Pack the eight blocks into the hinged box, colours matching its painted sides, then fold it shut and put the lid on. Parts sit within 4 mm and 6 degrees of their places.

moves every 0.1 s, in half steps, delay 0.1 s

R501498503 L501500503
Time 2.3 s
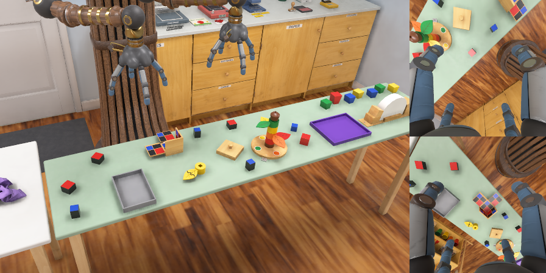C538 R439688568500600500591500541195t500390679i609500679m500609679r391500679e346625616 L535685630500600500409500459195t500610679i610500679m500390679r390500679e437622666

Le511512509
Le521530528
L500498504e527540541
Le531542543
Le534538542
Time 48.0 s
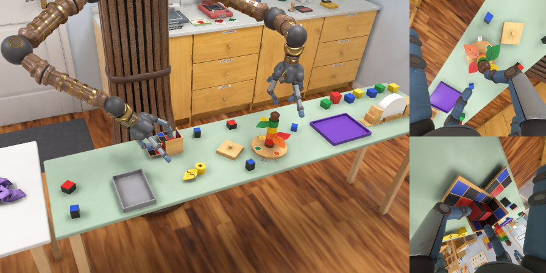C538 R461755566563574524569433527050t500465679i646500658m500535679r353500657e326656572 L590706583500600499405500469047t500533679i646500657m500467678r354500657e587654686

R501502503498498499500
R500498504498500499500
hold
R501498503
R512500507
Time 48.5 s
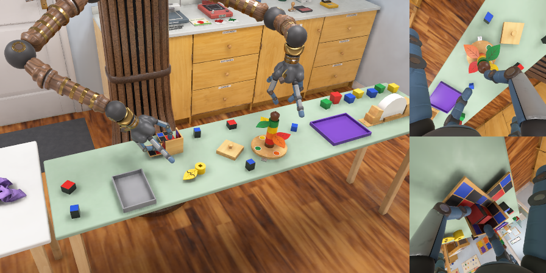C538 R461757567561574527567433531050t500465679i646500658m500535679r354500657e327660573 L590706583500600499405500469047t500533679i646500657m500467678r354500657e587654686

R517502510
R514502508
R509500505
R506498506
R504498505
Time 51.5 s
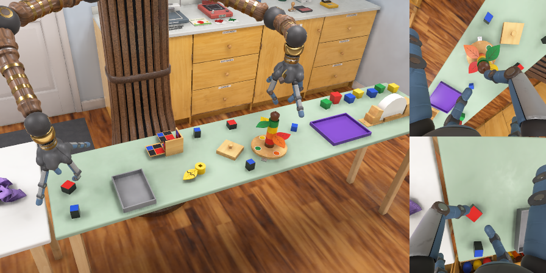C538 R374752505508598520592500460056t500462679i646500658m500538679r354500657e323626568 L590706582500600499405500469047t500533679i646500657m500467678r354500657e587654687

hold
R502498501
hold
R501498503
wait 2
R500528504t500502500m500499500
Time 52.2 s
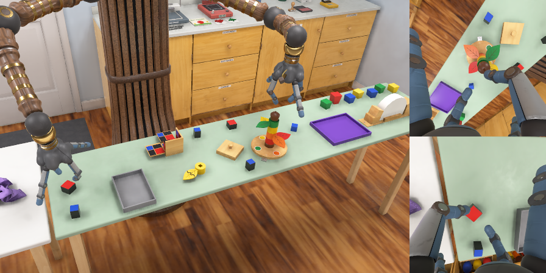C538 R374752505508598520592500460056t500462679i646500658m500538679r354500657e323626568 L590706582500600499405500469047t500533679i646500657m500467678r354500657e587654686

R498556503498502499500t500504499i498500501m500495498r503500503e507566500
R498564503t500502500i500500499m500497500r501500500e509572501
R498552503t500505500i501500499m500495500
R499528502r499500499
Rt500505500m500496500
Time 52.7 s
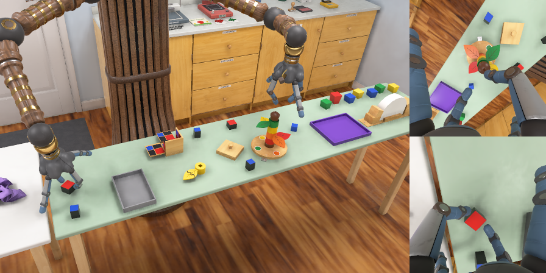C538 R374764506509598519591500459049t500466679i645500658m500534679r357500661e324638569 L590706582500600499405500469047t500533679i646500657m500467678r354500657e587654686

Rt500505500m500495500
Rt500501500m500498500
R501498503t500503499i497500503m500495498r499500499
Rt500503499i494500505m500495498r502500502
Ri494500506r504500503
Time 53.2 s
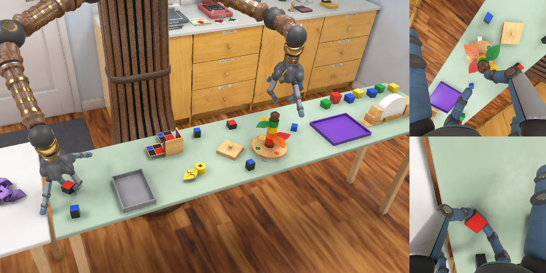C538 R374765506509598519591500459039t500471679i646500658m500529679r356500659e324639569 L590706582500600499405500469047t500533679i646500657m500467678r354500657e587654686

Ri495500504r504500503
Ri495500504r503500502
R500494504496500502500i497500502
R500490507493498505500t500503499r499500499
R503488511483498509500e485480505
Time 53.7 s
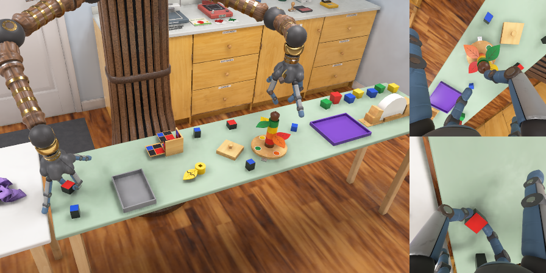C538 R374765506508598517591500459037t500472679i635500667m500528678r365500667e323637569 L590706582500600499405500469047t500533679i646500657m500467678r354500657e587654686

R505490512472500512500e475476511
R505492515467500513500e479478509
R506494517466500515500e484488507
R508500518466500515500e486500508
R508502514470500513500e488514509
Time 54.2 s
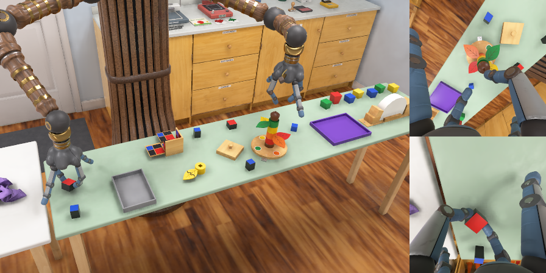C538 R374763508496600493592501460037t500472679i633500668m500528678r366500668e317630572 L590706583500600499405500469047t500533679i646500657m500467678r354500657e587654686

R504504509482500508500
R502506504
R501506505503500499500
R502506508506500497500
R503504511506500497500
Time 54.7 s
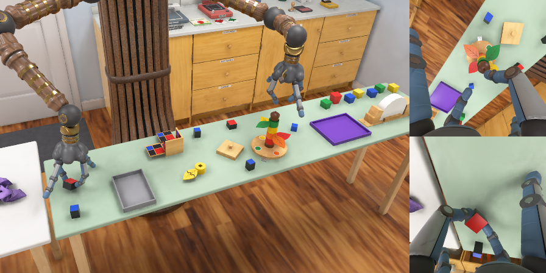C538 R375764509491598480592500460036t500472679i633500668m500528678r366500668e315632573 L590706582500600499405500469047t500533679i646500657m500467678r354500657e587654686

R503502511506500497500
R503502511506500497500
R503504511506500497500
R503506511506500497500
R502506508506500497500
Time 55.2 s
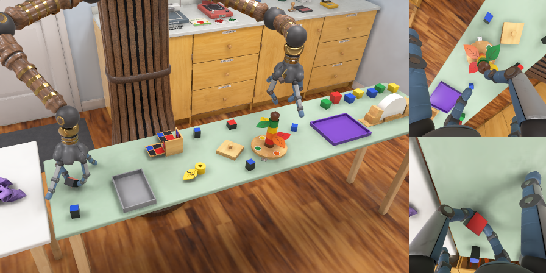C538 R377765512494599487592500460036t500472679i633500668m500528678r366500668e314633574 L590706582500600499405500469047t500533679i646500657m500467678r354500657e587654686

R502506508506500497500
R502506508508500498500
R501506505508500498500
R501506505506500497500t500502499i504500497m500497499r497500498
Rt500501500i501500499m500499500r499500499
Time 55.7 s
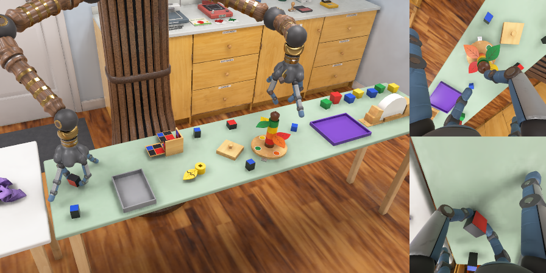C538 R377768514497600494592501460036t500472679i633500668m500528678r366500668e315636574 L590706582500600499405500469047t500533679i646500657m500467678r354500657e587654686

Rt500499500i501500500m500501500r499500500
Rt500498500m500501500
Rt500497500m500502500r501500501
Rt500497500i501500500m500503500r501500501
Rt500493500i501500499m500506500r498500498
